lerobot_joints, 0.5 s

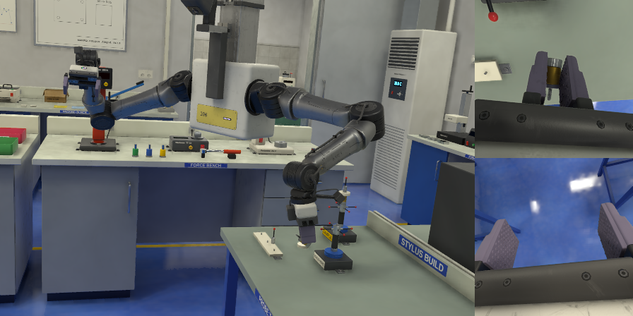R joints 46 49 -13 120 -96 82 -4, 504 -255 1203, 52 64 -57, 79 -61 4, 94. L joints 53 89 -77 98 78 -76 -35, 347 616 899, -14 16 -98, 74 68 0, 18. Torso joints 359. Base. Camera 1478 1315 1384, -74 -64 -21, -66 75 8
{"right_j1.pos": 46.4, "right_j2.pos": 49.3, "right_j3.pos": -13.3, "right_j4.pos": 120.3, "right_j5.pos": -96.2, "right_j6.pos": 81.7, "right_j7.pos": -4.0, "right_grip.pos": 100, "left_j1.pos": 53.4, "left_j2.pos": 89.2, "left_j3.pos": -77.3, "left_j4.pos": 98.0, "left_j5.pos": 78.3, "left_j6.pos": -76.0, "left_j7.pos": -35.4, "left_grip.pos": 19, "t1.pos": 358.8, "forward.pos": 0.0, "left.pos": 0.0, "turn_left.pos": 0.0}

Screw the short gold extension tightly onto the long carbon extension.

{"right_j1.pos": 46.4, "right_j2.pos": 49.3, "right_j3.pos": -13.3, "right_j4.pos": 120.3, "right_j5.pos": -96.3, "right_j6.pos": 81.7, "right_j7.pos": -4.0, "right_grip.pos": 100, "left_j1.pos": 52.6, "left_j2.pos": 95.5, "left_j3.pos": -77.4, "left_j4.pos": 100.4, "left_j5.pos": 88.0, "left_j6.pos": -67.3, "left_j7.pos": -21.9, "left_grip.pos": 6, "t1.pos": 358.8, "forward.pos": 0.0, "left.pos": 0.0, "turn_left.pos": 0.0}
